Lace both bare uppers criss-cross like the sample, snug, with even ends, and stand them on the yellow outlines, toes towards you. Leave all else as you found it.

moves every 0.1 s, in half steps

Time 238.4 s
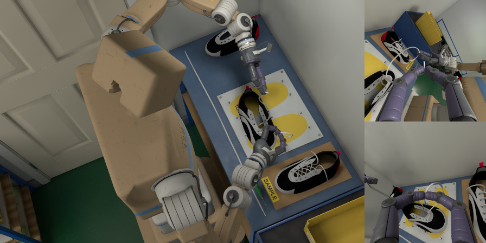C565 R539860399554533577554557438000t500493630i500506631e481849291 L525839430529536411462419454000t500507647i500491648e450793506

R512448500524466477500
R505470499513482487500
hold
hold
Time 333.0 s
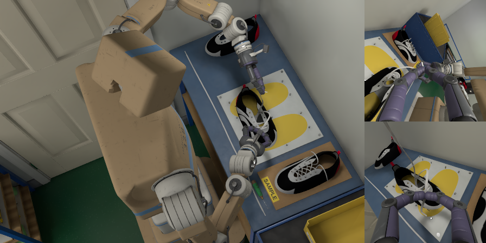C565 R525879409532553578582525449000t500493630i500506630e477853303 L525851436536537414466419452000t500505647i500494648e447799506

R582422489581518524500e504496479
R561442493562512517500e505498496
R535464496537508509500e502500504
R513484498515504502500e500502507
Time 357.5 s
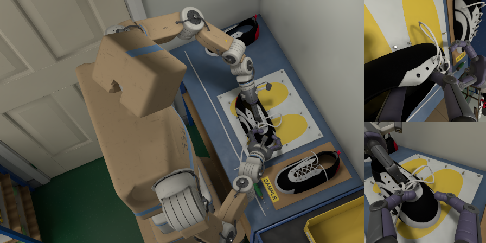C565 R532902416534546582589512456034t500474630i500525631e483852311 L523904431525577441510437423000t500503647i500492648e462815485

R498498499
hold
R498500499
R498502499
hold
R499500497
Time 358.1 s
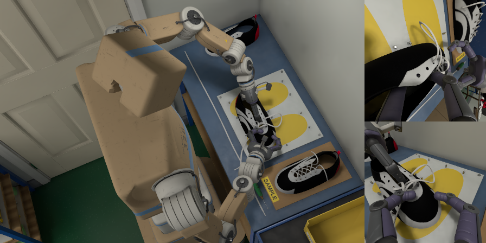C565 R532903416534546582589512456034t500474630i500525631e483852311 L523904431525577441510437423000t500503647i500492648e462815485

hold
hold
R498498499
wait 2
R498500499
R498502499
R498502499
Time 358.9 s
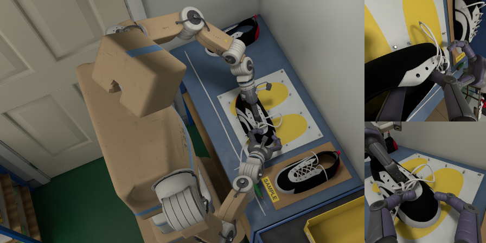C565 R532903416534546582589512456034t500474630i500525631e483852311 L523904431525577441510437423000t500503647i500492648e462815485

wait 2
Rt500500501
L497494501502502501500
L495490504505502503500
L494486506506500506500
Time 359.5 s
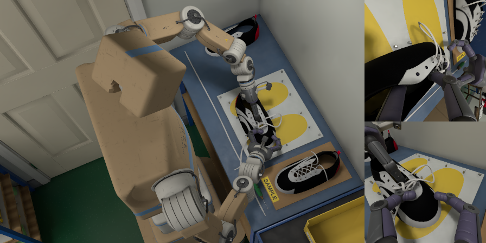C565 R532903416534546582589513456034t500475630i500525631e483852311 L523903432523578442510439422000t500503647i500492648e463814485

L493480507503496507500
L491476506498490508500
R498500499 L491472504490484508500
L491468504491482511500
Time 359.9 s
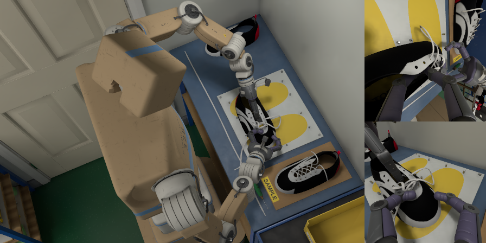C565 R532903416534546582589513456034t500475630i500525631e483852311 L521899433523578442521437425000t500503647i500492648e461812488

L496464500497484512500
L500460496502486513500
L504460490505488515500
L506460483496482518500
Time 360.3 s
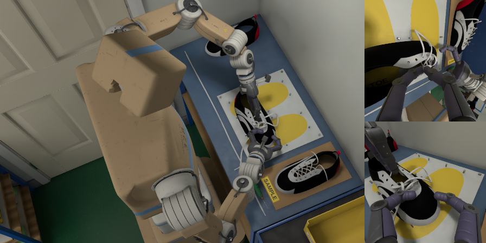C565 R532904416534546582589512456034t500474630i500525631e483852311 L522892432522581445534441427000t500503647i500492648e462808491

L510462476481468524500
R498498499 L511466471464456527500
L512468470451446531500
R498500499 L513470468444444534500
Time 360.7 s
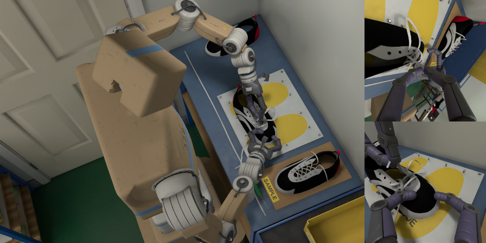C565 R532904416534546582589512456034t500475630i500525631e483852311 L525885426526569432567436461000t500503647i500492648e460811491

L514472466442448537500
L515472464443456540500
R498498499t500499500 L516472463441458543500
R498500499 L518472462440460552500
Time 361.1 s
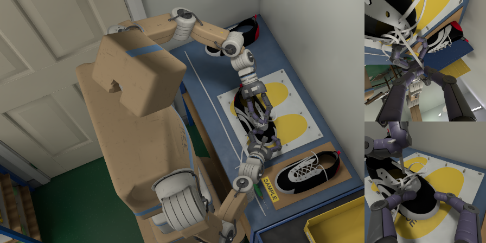C565 R532904416534546582589512456034t500475630i500525631e483852311 L528879419532547418589456509000t500503647i500492648e455820489

L516472463439462561500
R498500499 L516466458446468558500
L518456455461478542500
L518450455479488522500
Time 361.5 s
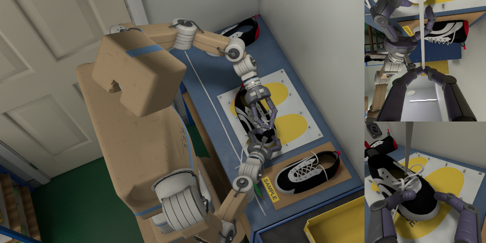C565 R532904416534546582589512456034t500474630i500525631e483852312 L532871410535531411593497536000t500503647i500492648e456826482

L513452459492496509500
R498502499 L508464472
L504480486
hold
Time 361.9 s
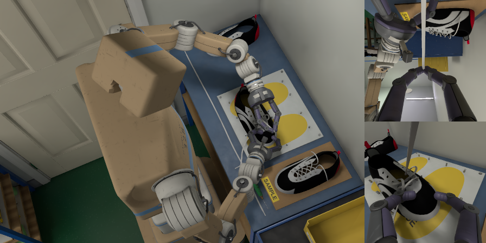C565 R532904416534546582589512456034t500474630i500525631e483852312 L534866406535530411593500537000t500503647i500492648e457826481

L498498499
hold
hold
R499500497
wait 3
Rt500500501
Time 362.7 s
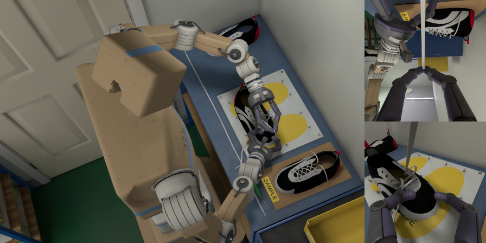C565 R532905416534546582589512456034t500474630i500525631e483852312 L534866406535530411593500537000t500503647i500492648e457826481

R498500499
Rt500501500 L496498500
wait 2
L498496499
R500500500 L501494498500498500500
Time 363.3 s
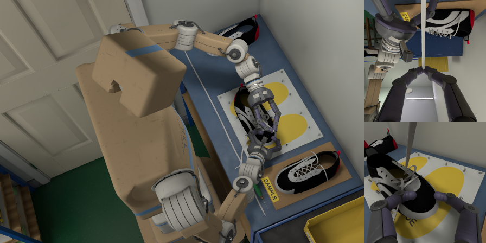C565 R532905416534546582589512456033t500475630i500525631e483852312 L534866406535530411593500537000t500503647i500492648e457826481

L509478494500494500500
L516462489500492500500
Rt500499501 L520454486500490500500
L517458487500492500500
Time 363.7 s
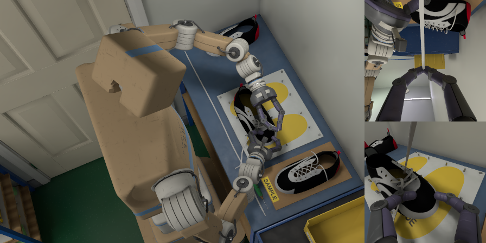C565 R532905416534546582589512456033t500475630i500525631e483852312 L538859404540530414591500542000t500503647i500492648e457826481

L510474492500494500500
hold
L498496499
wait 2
Rt500499502
L499494497
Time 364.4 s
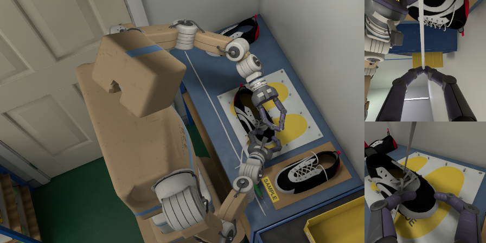C565 R532905416534546582589512456034t500475630i500525631e483852312 L539857403542530414590500544000t500503647i500492648e457825481

L499492495
L500490493
Rt500499501 L501490494
L501488494
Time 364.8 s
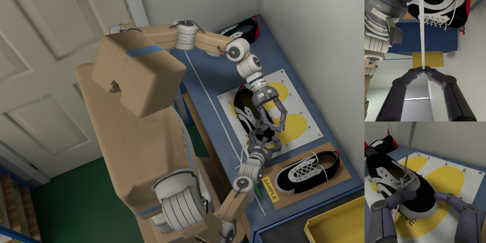C565 R532905416534546582589512456033t500475630i500525631e483852312 L539856402542530414590500544000t500503647i500492648e458825481

L500490496
L500490496
L501490494
L500488493
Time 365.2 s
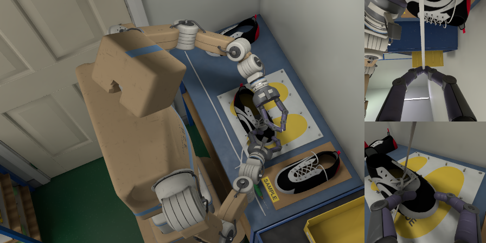C565 R532905416534546582589512456033t500475630i500525631e483852312 L540854401542530414590500544000t500503647i500492648e458825480

L500488493
L497500501
hold
Rt500498501
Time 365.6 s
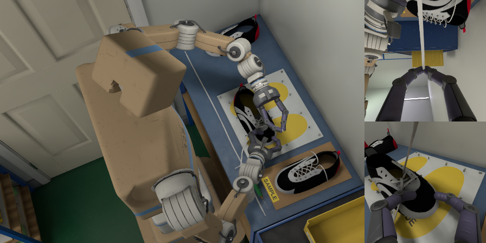C565 R532905416534546582589512456033t500475630i500525631e483852312 L540854401542530414590500544000t500503647i500492648e458825480

hold
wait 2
L496500502
L495500504
L496500502
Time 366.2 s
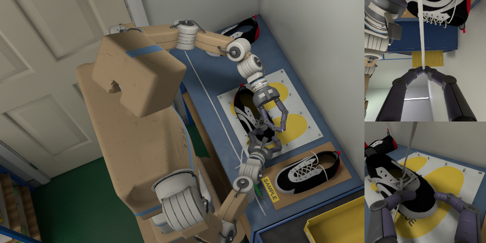C565 R532905416534546582589512456034t500474630i500525631e483852312 L540855401542530414590500544000t500503647i500492648e458825480

hold
hold
hold
R493486493
R492472483
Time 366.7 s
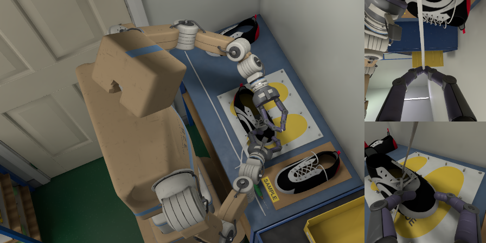C565 R532904415534546582589512456035t500473631i500525631e482852311 L540855402542530414590500544000t500503647i500492648e458825480

R497464477t500501500
R506462471499496497500t500506500i500495500
R509446451491472488500t500503499i500497499 L498496496
R507428431483446473500t500504499i500496499 L501496494
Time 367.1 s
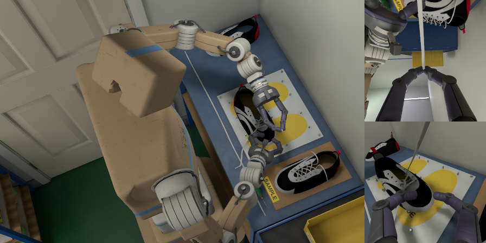C565 R532898411533547582590511458030t500476631i500523631e485851302 L539855402542530414590500544000t500503647i500492648e458825480

R504416420477430453500t500501499 L506492487
R498416426480428436500t500502500i500499500 L509490482499498502500
R493416439488432420500t500500499i500497499 L506488483
R489418453494440410500t500501500i500499500 L504490486
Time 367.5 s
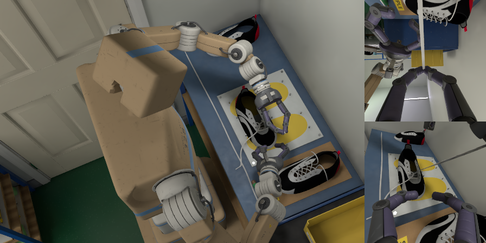C565 R532880394511552585594466508025t500479630i500520630e501838284 L541853398542530414590501544000t500503647i500492648e460825479

R484428472497452402500t500501499i500497499
R485440486499462401500t500499501i500501501
R485450498502470401500t500500501
R486458503505476400500e468506480
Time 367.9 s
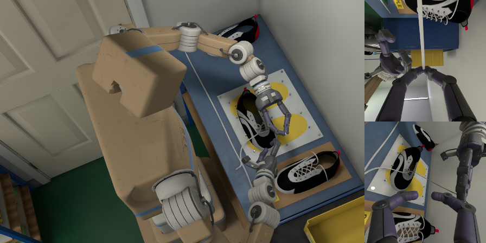C565 R530868390518545587552420531024t500479630i500519630e499833275 L542853397542530414590501544000t500503647i500492648e460824478

R489464507505480400500t500501500
R490468508507482401500
R493474512508484399500
R496480514511488401500
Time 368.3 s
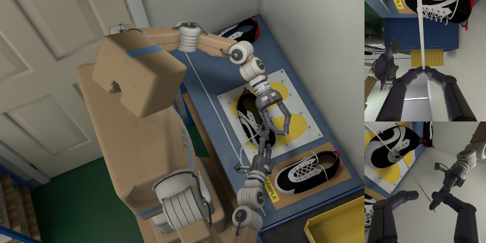C565 R528861392530526592484406531024t500479630i500520631e491836274 L542853397542530414590501544000t500503647i500492648e460824478

R500488516519494404500
R504496516527500406500
R508506517537508413500
R513514517544516421500
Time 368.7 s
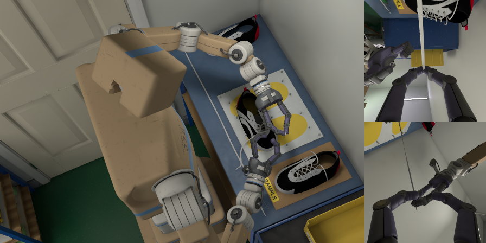C565 R530859395533485593423439518024t500479630i500520631e486844283 L542853397542530414590501545000t500503647i500492648e460824478

R516524517547532442500
R519530514549542466500
R516532512545544488500
R514528508538538500500
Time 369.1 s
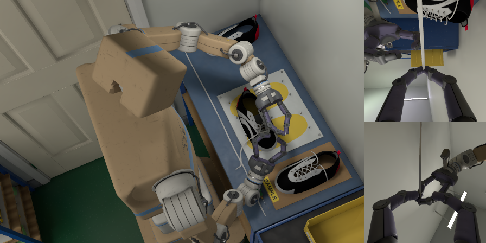C565 R534863397542449575412459522024t500479630i500520631e476854315 L542853397542530414590501545000t500503647i500492648e460824478

R507518504523524505500
R502508501
hold
R500496496501500503500
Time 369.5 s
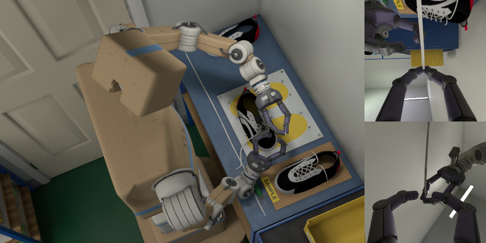C565 R536866398553440561416454528024t500479630i500520631e474853329 L542853398542530414590501544000t500503647i500492648e460824478

hold
hold
R505492510
R513486522498500499500t500505500i500495500
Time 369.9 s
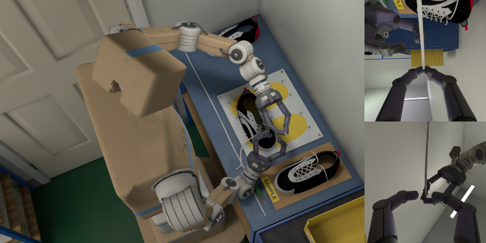C565 R536866399553441561416453528024t500479630i500520631e474853329 L542853398542530414590501545000t500503647i500492648e460824478

R517482527
R516484524i500495500
R508488514t500503500i500495500
R501492505i500495500
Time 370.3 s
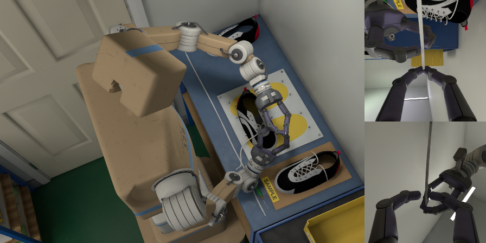C565 R540863404553441561416454528014t500484630i500515631e476852332 L542853398542530414590501544000t500503647i500492648e460824478

Rt500503500i500495500
Rt500504500i500495500
Rt500504500i500495500
Rt500504500i500495500
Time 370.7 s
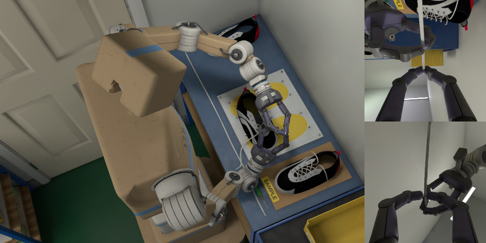C565 R540863404553441561416454528004t500489630i500509631e476852332 L542853398542530414590501544000t500503647i500492648e460824478

Rt500504500i500495500
Rt500504500i500495500
Rt500505499i500494499
Rt500505499i500494499
Rt500502498i500496498
Rt500504497i500493496
Rt500507495i500490493
Ri500489493
hold
Lt500494496i500512494
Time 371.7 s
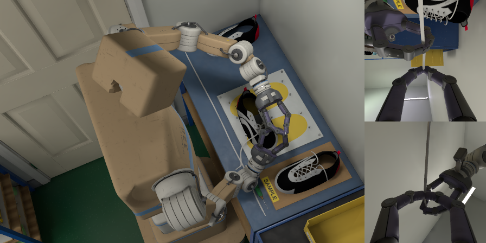C565 R540863404553441561416454528000t500493631i500504631e476852332 L542853398542530414590501544000t500503647i500492648e460824478

Lt500506498i500500497
Lt500514499i500491499
Lt500514499i500489500
Lt500511500i500490501
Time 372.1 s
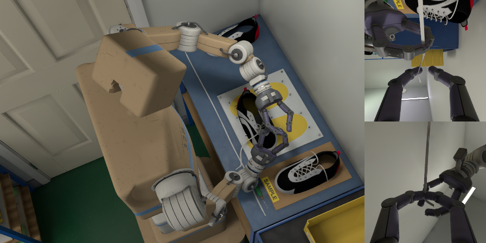C565 R540863404553441561416454528000t500493631i500504631e476852332 L542853398542530414590501544016t500517646i500484646e460824478

Lt500504500i500495500
Li500499500
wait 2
L496496500
L491484506
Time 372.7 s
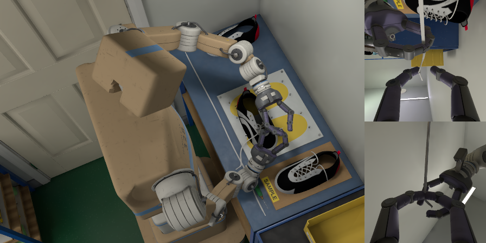C565 R540863404553441561416454528000t500493631i500504631e476852332 L541853398542530414590501544020t500519646i500482646e460824478

R497498498 L485476517
R496500500498496503500 L480480537499500502500
R492506502496488510500 L478496555499500509500
R479528511487464532500 L480524572499502532500
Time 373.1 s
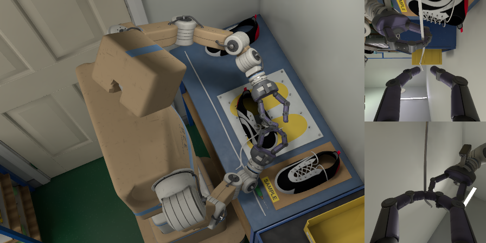C565 R539865405552445565417450524000t500493631i500504631e476852329 L538851407541532414589506545020t500519646i500482646e457823484

R465550519477440556500 L483550581501506557500
R458556519473432575500e523500374 L484562579512506564500
R460548515472440584500e528490393 L483562578527504559500
R463532510472452588500e526486415 L478562578540496550500
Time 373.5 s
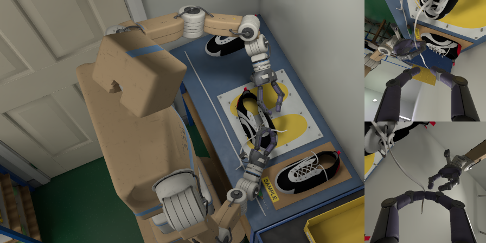C565 R531876410537483591448415505000t500492631i500504632e479853307 L535864424521555419581536545020t500519646i500482646e465811484

R470520503474466589500 L476562577547484543500
R478504498479478595500 L474566580545472534500
R486492492485490594500 L476564577536462525500
R493482489488498596500 L480560572526458518500
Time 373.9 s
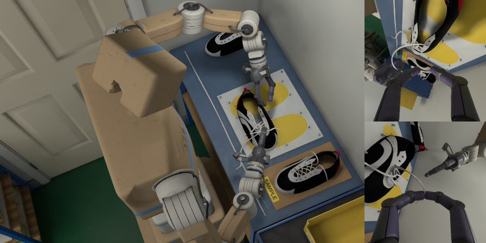C565 R527878409527512596503401512000t500492631i500504632e481850296 L531877439520577439564537568020t500519646i500482646e465809486

R498476485493506599500 L484548561515460514500
R502472482500514596500 L488526535507476507500
R503472480503520598500
R503474483507524596500 L498498499
